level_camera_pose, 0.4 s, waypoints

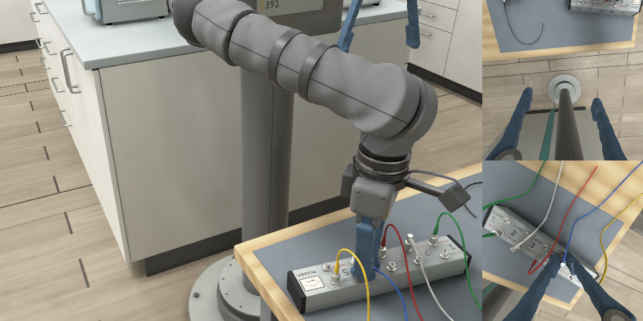R 174 489 519, 0 100 0, -46 0 -89, 10. L 251 284 883, 0 100 0, -98 0 -21, 124. Camera 546, 0 52 86, 100 1 0
R543622380500600500454500411010 L563571471500600500402500479124

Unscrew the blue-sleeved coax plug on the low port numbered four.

R543622380500600500458500409000
